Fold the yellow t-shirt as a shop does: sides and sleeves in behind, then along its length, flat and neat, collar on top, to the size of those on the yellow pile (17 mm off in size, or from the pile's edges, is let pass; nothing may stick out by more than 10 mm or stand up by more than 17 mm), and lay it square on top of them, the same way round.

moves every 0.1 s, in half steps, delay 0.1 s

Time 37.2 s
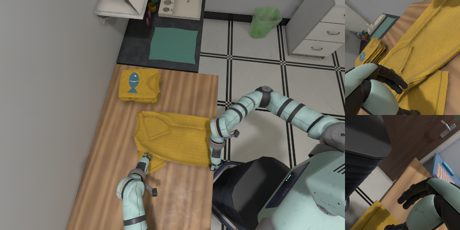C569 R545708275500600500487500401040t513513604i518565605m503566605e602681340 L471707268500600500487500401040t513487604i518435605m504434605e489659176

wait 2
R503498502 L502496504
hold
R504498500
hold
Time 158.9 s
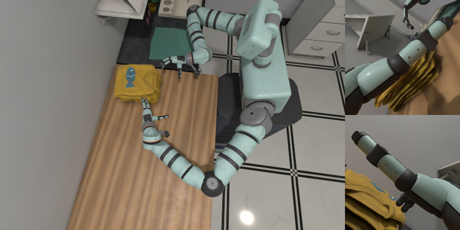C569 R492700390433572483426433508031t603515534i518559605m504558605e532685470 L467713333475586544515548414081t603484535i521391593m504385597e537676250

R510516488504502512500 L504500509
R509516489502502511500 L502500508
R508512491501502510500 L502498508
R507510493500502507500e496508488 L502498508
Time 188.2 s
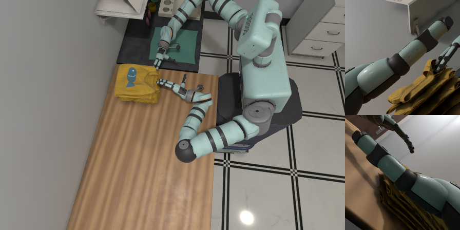C569 R479719404473583451474445421081t603515534i520610592m502616596e545661485 L494707366430563535563577487081t603484535i520390592m504385597e515678280

R500490500499498497500
R500486500502496494500
R499484502502496494500
R497486505500498496500
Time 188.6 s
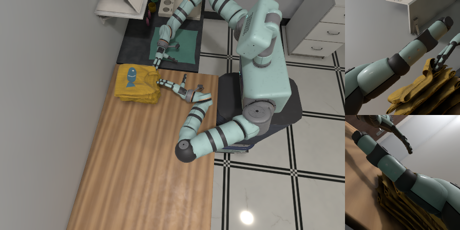C569 R479717405477584451474446420081t603515534i521610592m503615597e545659484 L493707366430563535563577487081t603484535i520390592m504385597e515678280

R497490508
R499494513
R498494518502500501500e498490496
R500494519e498490496
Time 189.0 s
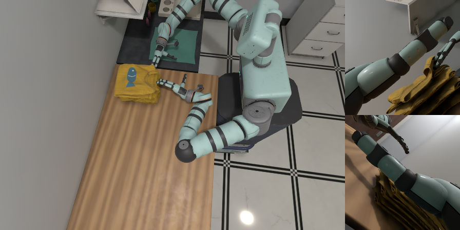C569 R478716408478584451473446420081t603515534i521610592m503615597e545656484 L493707366430563535563577487081t603484535i520390592m504385597e515678280

R500494519e502498501
R497496519
R497498519
R498498518502500501500
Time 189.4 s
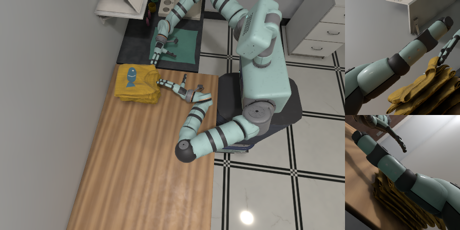C569 R477716412478584451474447420081t603515534i521610592m503615597e546656485 L493707366430563535563577487081t603484535i520390592m504385597e515678280

R500496519
R498496518
R497496517
R496498514
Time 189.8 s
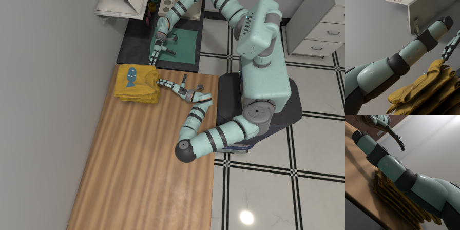C569 R476716417478585452474447419081t603515534i521610593m503615597e547655486 L494707366430563535563577487081t603484535i520390592m504385597e515678280

R494498513501500498500
R493502512
R492508509
R490512508
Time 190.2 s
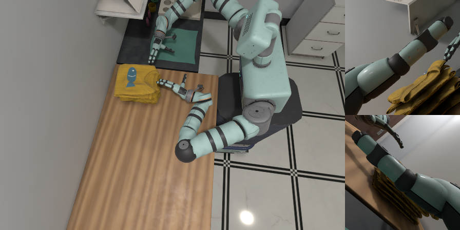C569 R474717420478585452473448419081t603515534i521610593m503615597e546656485 L494707366430563535563577487081t603484535i520390592m504385597e515678280

R490514505
R492514502
R494510498
R496508495
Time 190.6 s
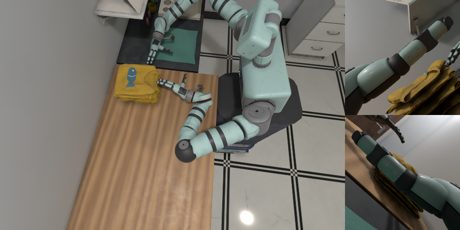C569 R472721420478585452473448419081t603515534i521610593m503615597e544659484 L493707366430563535563577487081t603484535i520390592m504385597e515678280

R496508495
R496508495
R499506494
R502502494
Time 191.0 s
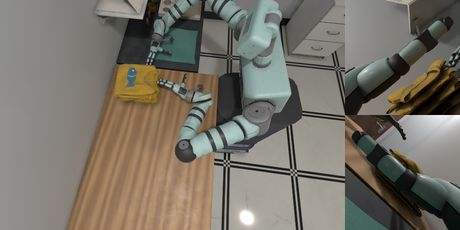C569 R471723420478585452473448419081t603515534i521610593m503615597e543660483 L493707366430563535563577487081t603484535i520390592m504385597e515678280

R500500496
hold
hold
hold
R503498495
